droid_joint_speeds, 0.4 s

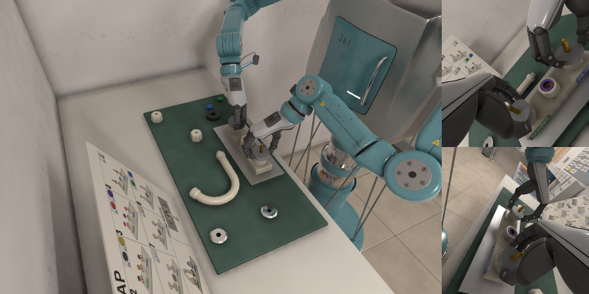R joints 44 52 -65 116 68 -51 -20, 377 -138 879, 0 0 -100, 30 95 0, 41, tips 16 18 124, 24 74 125, 6 74 125. L joints 47 21 -81 117 10 -91 73, 379 10 878, 0 0 -100, -98 20 0, 41, tips 16 -17 125, 24 -73 126, 7 -73 125. Torso joints 357. Base. Camera 754 497 1480, -33 -64 -70, -90 43 3

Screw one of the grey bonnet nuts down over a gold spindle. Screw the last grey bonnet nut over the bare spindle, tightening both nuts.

[-0.04, -0.02, 0.00, -0.02, -0.08, 0.04, 0.07, 0.73, 0.000, 0.000, 0.000, 0.000, 0.000, 0.000, 0.000, 0.000, 0.000, -0.01, 0.02, -0.02, -0.03, 0.00, 0.09, -0.05, 0.72, 0.000, 0.000, 0.000, 0.000, 0.000, 0.000, 0.000, 0.000, 0.000, 0.000, 0.000, 0.000, 0.000]
